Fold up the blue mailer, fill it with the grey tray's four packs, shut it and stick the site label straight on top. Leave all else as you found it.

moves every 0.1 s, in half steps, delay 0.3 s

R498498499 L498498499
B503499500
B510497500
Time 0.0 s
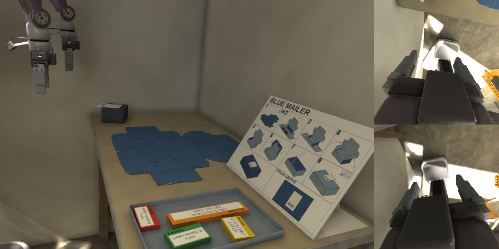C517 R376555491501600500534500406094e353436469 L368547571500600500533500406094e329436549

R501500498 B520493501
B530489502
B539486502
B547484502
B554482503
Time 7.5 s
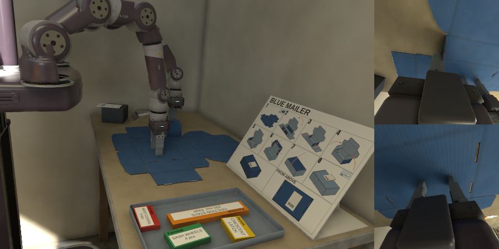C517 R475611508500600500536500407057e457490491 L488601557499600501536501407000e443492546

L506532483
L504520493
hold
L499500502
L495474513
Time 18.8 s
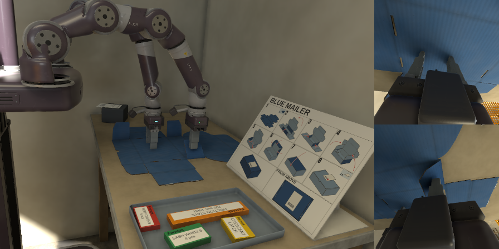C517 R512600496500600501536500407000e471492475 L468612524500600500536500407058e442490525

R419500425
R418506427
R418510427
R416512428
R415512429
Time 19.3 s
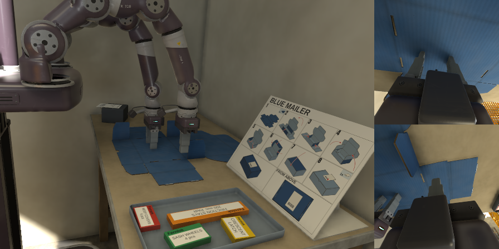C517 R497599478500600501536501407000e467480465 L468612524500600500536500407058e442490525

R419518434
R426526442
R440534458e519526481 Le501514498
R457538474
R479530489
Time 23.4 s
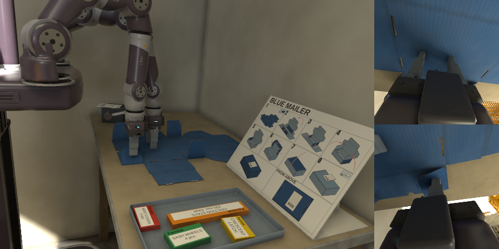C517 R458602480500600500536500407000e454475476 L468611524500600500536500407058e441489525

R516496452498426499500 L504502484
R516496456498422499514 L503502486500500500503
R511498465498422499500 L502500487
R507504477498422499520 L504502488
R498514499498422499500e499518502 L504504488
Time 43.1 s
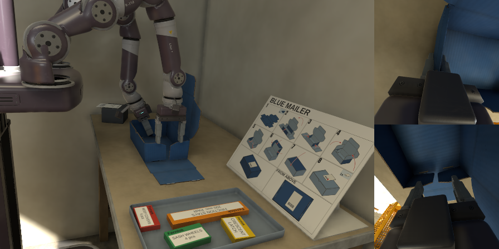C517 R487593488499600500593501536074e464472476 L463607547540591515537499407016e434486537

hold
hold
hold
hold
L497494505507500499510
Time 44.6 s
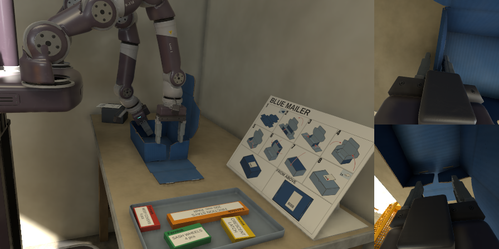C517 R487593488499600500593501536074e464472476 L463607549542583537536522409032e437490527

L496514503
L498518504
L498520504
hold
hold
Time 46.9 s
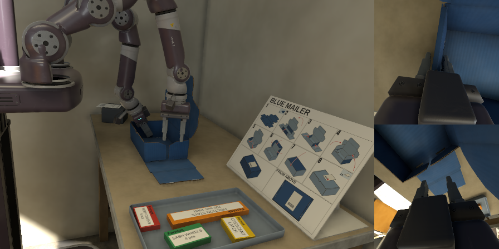C517 R492588476499600500599501487034e466467466 L462608549541584537536523409031e437491527

R531526431498578499489
R530530432498578499500
R527536433498574499492
R523550447498560499500
R516566461498544499500
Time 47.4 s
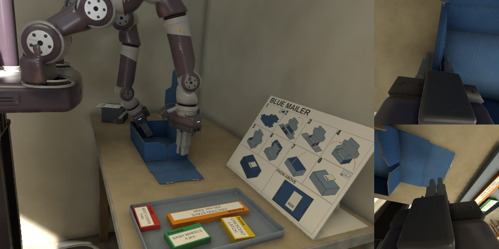C517 R502594455499600501561501421000e473473452 L462608549541584537536523409031e437491527

R508566480498526499500
R501556494
R497536501
R499520502498500499500
R499510502
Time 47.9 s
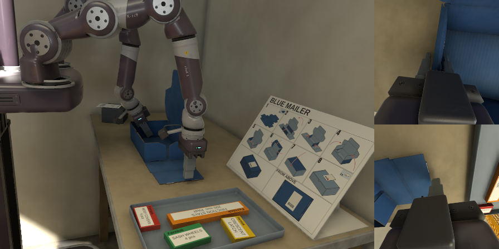C517 R505608447499600501536501407000e480487446 L462608549541584537536523409031e437491527

R497508501
R499504502
hold
R499500502
hold
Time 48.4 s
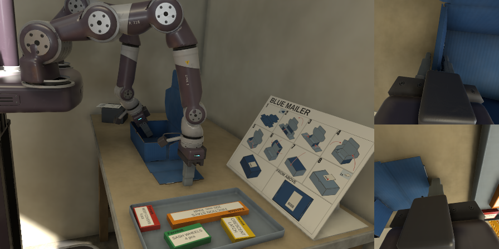C517 R505612447500600500536500407000e481490446 L462608549541584537536523409031e437491527

hold
R496500507500498500500
R495500511
R492500512500498500500
R492500512
R495500511
R495496509
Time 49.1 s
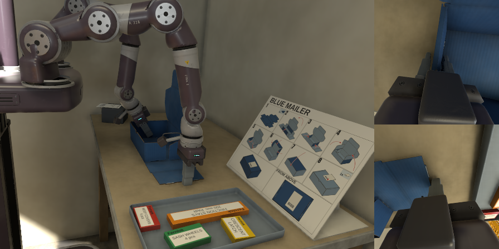C517 R504612448500600500537500407000e481490447 L462608549541584537536523409031e437491527

R496484507
R496470507
R494456512
R493448519
R487446529
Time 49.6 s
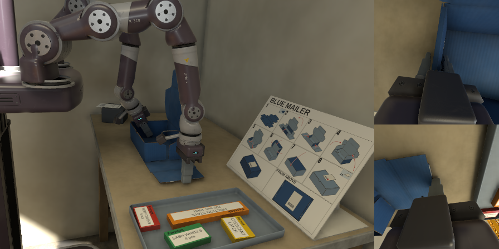C517 R504609450500600500537500407000e480487448 L462608549541584537536523409031e437491527

R482448540
R477464549
R476482555
R475500557
R476508555
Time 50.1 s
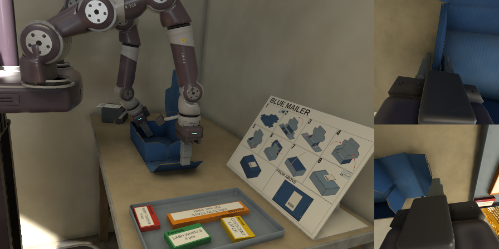C517 R501596457500600499537499407000e474476454 L462608549541584537536523409031e437491528

R480492544
R484472537
R483462538
R481464546
R476470560
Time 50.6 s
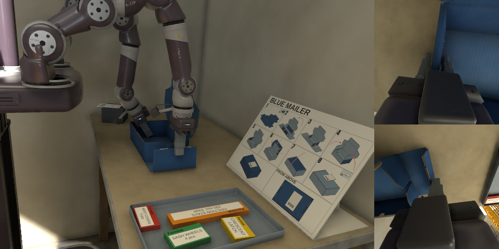C517 R496594470500600500537500407000e470473462 L462608549541584537536523409031e437491527

R472478571
R470492577
R470502572500500500540
R481504546500500500540
R494502517502500501540
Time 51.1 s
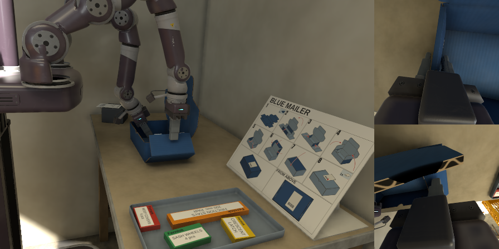C517 R489588487500600499537499407000e463468472 L462608550541584537536523409031e437491527

R499502502503500499540
R500500500503500499530
hold
hold
hold
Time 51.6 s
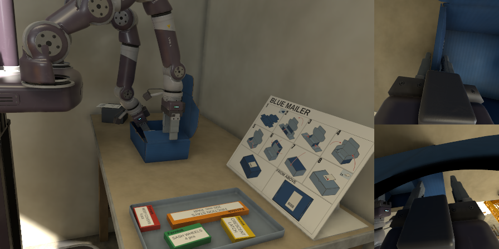C517 R487588491500600500537500407070e461469476 L462608549541584537536523409031e437491527

R498512499
R498526499
R496528503
R496522507497500501468
hold
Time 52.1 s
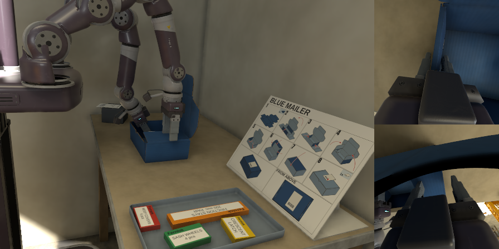C517 R487591491500600501537501407070e463471477 L462608550541584537536523409031e437491527

R496504503
hold
R497504501
R498518499
R498534499501500498500
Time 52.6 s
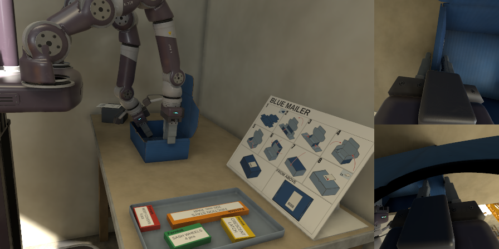C517 R487594492500600500537500407039e463473478 L462608550541584537536523409031e437491527

R498542499509500487500
R499540497515500474500
R500536496518500469500
R500530496520500465500
R500524496520500465500
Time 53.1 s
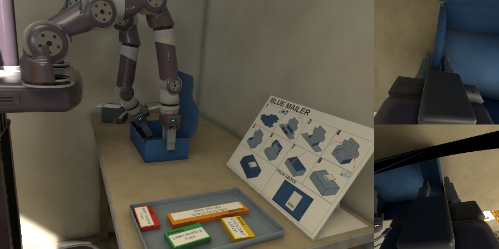C517 R487602492509599506537502407038e465478479 L462608550541584537536523409031e437491527

R500514496517500466497
R499506493507500477500
R501500489497502487492
R502498487491502495500
R505496489491502495490
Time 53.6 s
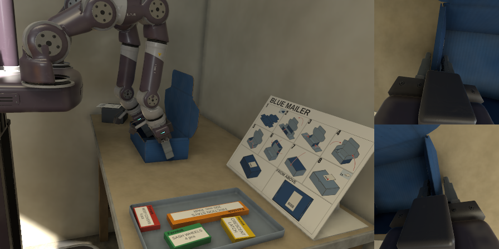C517 R487607491537591521538505408029e467486480 L462608550541584537536523409031e437491527

R505494491
R504494493496500498479
R504494493
hold
hold
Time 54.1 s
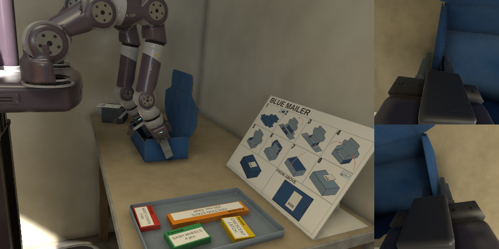C517 R487606490539591516537501407014e466486482 L463608550541584537536523409031e437491527

hold
hold
R504496497
hold
R504496497503500499510
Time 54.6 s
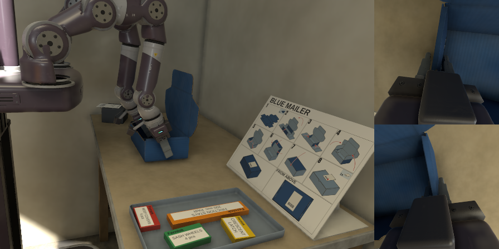C517 R487606490539591515537499407013e466485482 L463608549541584537536522409031e437491527

R505494494498500495503
R507492490492498489500
R507492490489498483504
R507494490488500480512
R505496489486500479500
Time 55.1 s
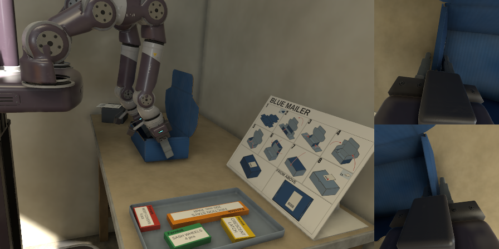C517 R488606489542590512538495407018e465485483 L463608549541584537536522409031e437491527

R503498490483498480500
R501502494487498486500
R502506496
R504510497498502495500
R504510497
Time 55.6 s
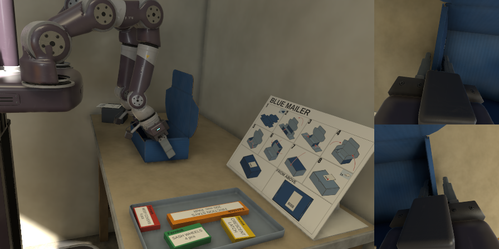C517 R489605487554584503538479410032e462489489 L463608549541583537536523410031e437491527

R502510496
R502514496
R502516496
R502520496
hold
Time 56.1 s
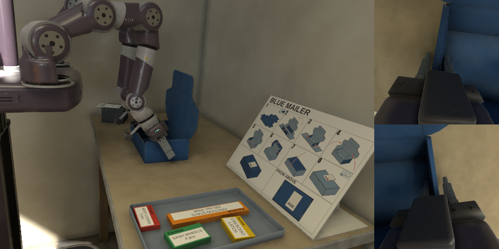C517 R489607487555583503537479410031e462490490 L463608549540583538537523410031e437491526

R502516496
R504514497
R504512497
R504510497
hold
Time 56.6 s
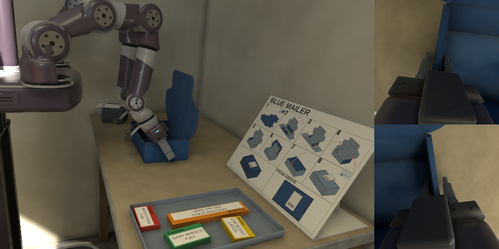C517 R489607487555584503537479410031e462491490 L463608549540583538537523410031e437491527

hold
R504500497501500498506 L496500512497504496506
R504488497505502503511 L497488514490504497512
R502474501511502510500 L500476509482502500500
R498462508515502519503 L502464496474500502503
R485452508518502530500 L494454481462500508500
R471446508520500540500 L487448473454502510500
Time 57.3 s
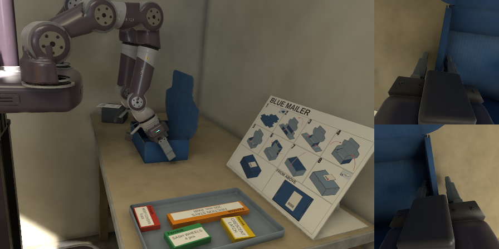C517 R489606487552585504537482409042e463487487 L463607551540585533536519409043e436487531

R470442501505500547500 L484448483468502506500
R480440487485502551503 L486452497489502499500
R500446460479514545500 L489456508501502494500
R520458430484530537504 L489458517504502493500
R540476404492546520500 L485464528507504495500
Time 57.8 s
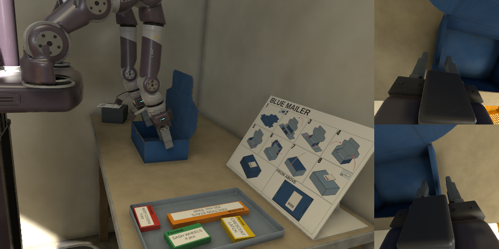C517 R484593488522597512537503407048e460467474 L460594547536593508535494407046e426471540

R555492389498554508504 L485474537511508497500
R562498383500558500500 L483482545513508497500
R563500382499558497504 L482486549513508500500
R562500383499558497500 L481488551513508500500
R562500383499560497503 L483490550513508500500
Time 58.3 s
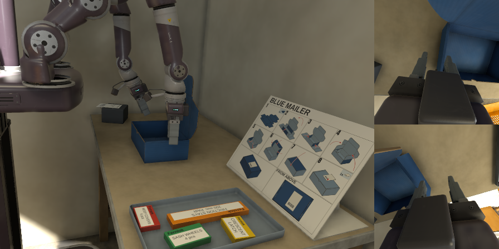C517 R496586462502600501497501400056e466465456 L457584556541590512530499405046e419464544

R563498382497560496500 L483490550513506500500
R563498382497558496504 L483490550514506503500
R562500383498558495500 L482490549514506503500
R564500384500558496504 L483490547513506502500
R565500383500558496500 L484490544513506502500
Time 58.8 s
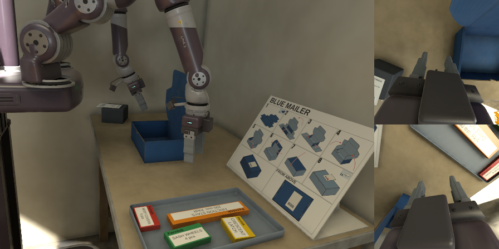C517 R511586434503600500450502413067e472471435 L453582568542589519523509403046e414463551

R562500383500558496503 L486490540512506504500
R559506389498556495500 L488492537510506503500
R555516398498552495500 L489492535510504503500
R536534429499536497500 L489494530508504502500
R518552464499518497500 L491494527508502502500
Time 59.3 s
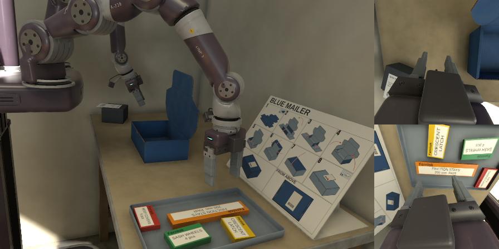C517 R528586403506600499413505451074e476485418 L449579579541588525517520403046e410461556

R506544488497508496500 L493496519
R502522496 L495498511502500501500
hold
R497498501
hold
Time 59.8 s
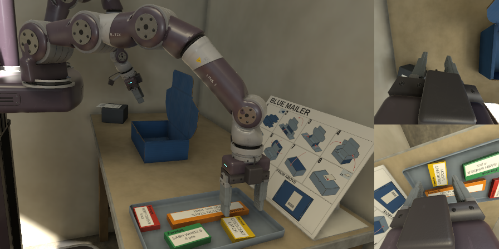C517 R535597390507600497404506472074e478500413 L447578586540587530514526404046e409461558

hold
hold
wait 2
R496496503 L494498504
R496494503
hold
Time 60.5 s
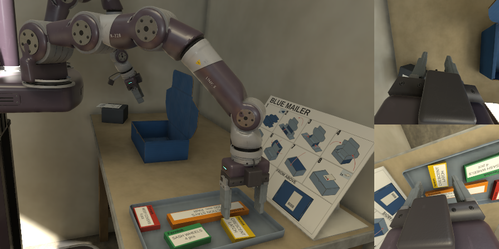C517 R535597390508600497404506472074e478500413 L447578586540587530514526405046e409461558

L497500501
R497498501
R496504500
R490528502501500503500
R486554502502498505500
R488562501
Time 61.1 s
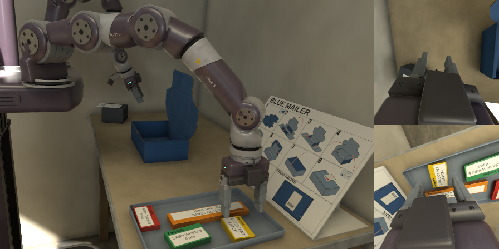C517 R535597391508600497404506472074e478500413 L446578586540587530514526405046e409461558

R494552499
R497530501500500500500
R499512502
hold
hold
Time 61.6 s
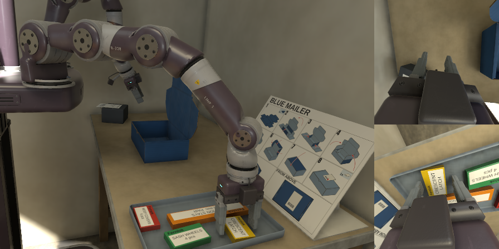C517 R533610390505600498404504471074e479512412 L447578586540587530514526405046e409461558

hold
R497500501501500498471
hold
hold
hold
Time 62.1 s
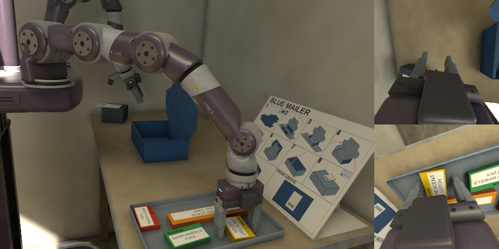C517 R533611391504600498404504471067e479513412 L446578586540587530514526404046e409461558

R499490502
R499470502
R500464500
R497476501
hold
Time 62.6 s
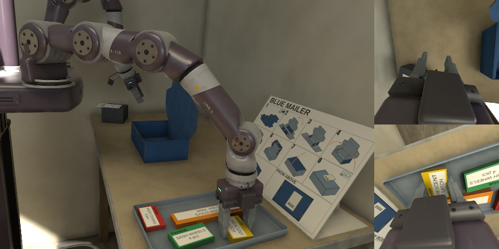C517 R533608391505600498404504471052e479510412 L447578586540587530514526405046e409461558

hold
hold
R497456501
R495416504
R484400528500492500500
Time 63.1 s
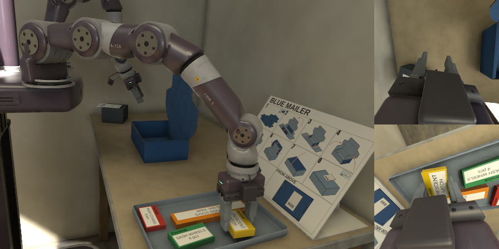C517 R533606391505600498404504471052e479508412 L447578586540587530514526405046e409461558

R467412555499482502500
R451442583499472502500
R439476601501464503500
R433492609501462503500
R433494609501462503500
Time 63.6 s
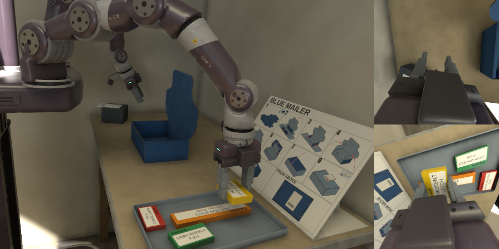C517 R528586401506600498409505460051e475483419 L446578586540587530514526405046e409461558

R433496609501462503500
R432496611502462501500
R434496612502462501500
R434496612502462501500
R435496610501462503500
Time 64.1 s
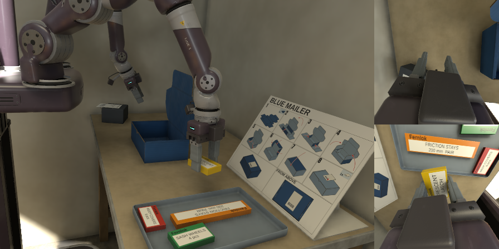C517 R511585430506600499428504431051e470470435 L446578586540587530514526405046e409461558

R435496610501462503500
R436498611502462501500
R440498613502462501500
R447496617502462501500
R451498618504462502500
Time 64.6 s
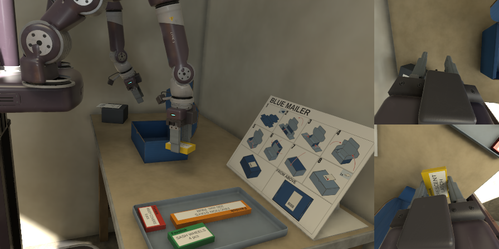C517 R494585460505600501456503410051e464464454 L446578586540587530514526405046e409461558

R454498620504462502500
R455498619504462502500
R457498619502462501500
R457498619502462501500
R457498619502462501500
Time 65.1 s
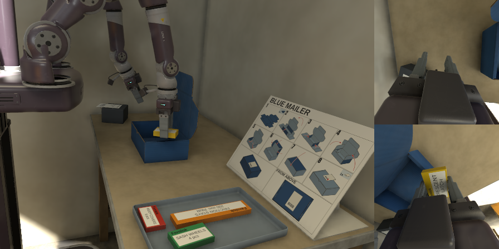C517 R481585494504600503493503400051e456464475 L446578586540587530514526404046e409461558

R457500619504462502500
R458506618504462502500
R460518610502464501500
R472554571502476501500
R486586531
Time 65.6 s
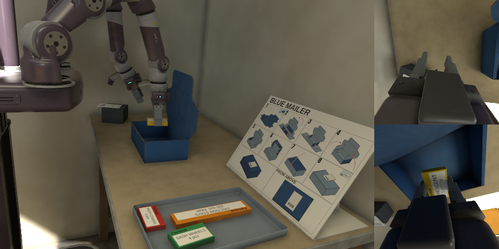C517 R471586523502600504524503403051e446470493 L446578586540587530514526404046e409461558

R496592507
R498578499503498499500
R499558497
R497542496501500498510
R497522496501500498508
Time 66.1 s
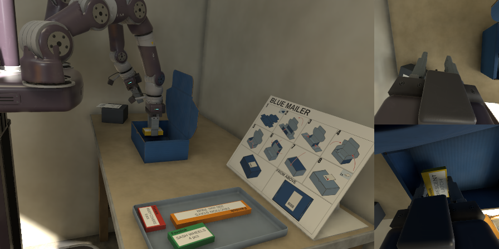C517 R468605533501600504535504406051e447487503 L446578586540587530514526404046e409461558

hold
hold
hold
hold
hold
hold
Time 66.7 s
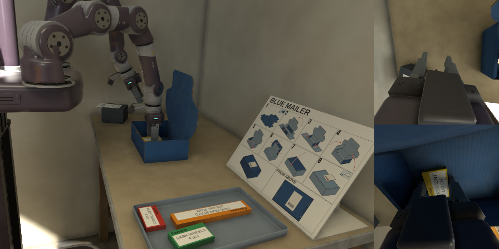C517 R468611533502600505535504407059e448492504 L446578587540587529514526404046e409461558

R500500496
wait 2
R499498497
hold
R499490497
R499456497
R499418497
R503392490
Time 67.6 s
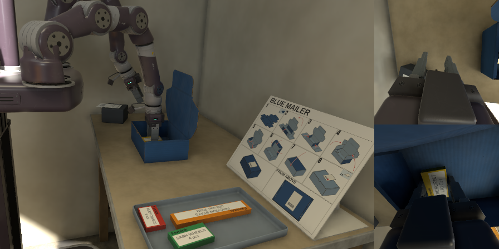C517 R468610533502600505535504406059e448492504 L446578587540587529514526404046e409461558

R505388473499500502503
R514422433
R522466395497498501500
R526492374498496499500
R527498368496496498500
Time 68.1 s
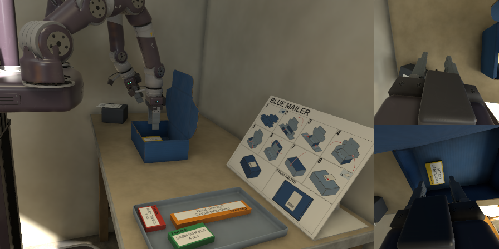C517 R469587526502600505535504407062e446471494 L446578587540587529514526404046e409461558

R527498368
R526498370496498500503
R525500367496496500500
R527500368496496500504
R526500370
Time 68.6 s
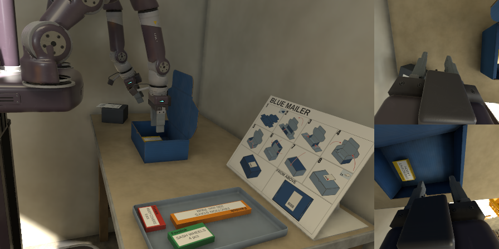C517 R476586496502600504538503407062e454464476 L446578586540587529514526404046e409461558

R525500369496498500500
R525500369496496500500
R527500368
R527500368496498500500
R526500370496496500504
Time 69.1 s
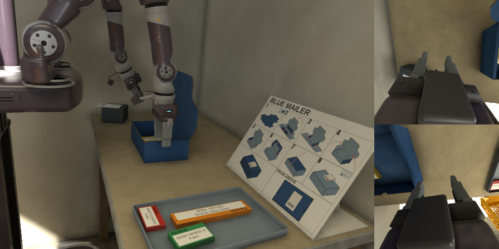C517 R484586458502600502541501409068e462463453 L446578586540587529514526404046e409461558

R526500370
R525500369497498501500
R525500369497496501500
R526498370497496501503
R526498370
